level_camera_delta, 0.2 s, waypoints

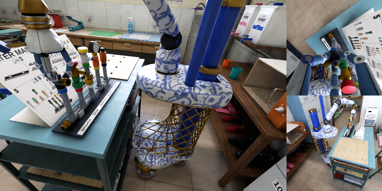R -267 220 382, 0 100 -1, -31 1 95, 24, tips 0 -18 145, 18 11 147, -17 12 146. Base. Camera 1235, 3 58 82, 100 -6 0

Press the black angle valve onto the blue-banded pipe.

R503503497502500499486t500520491i474484482m525484484 B500500500
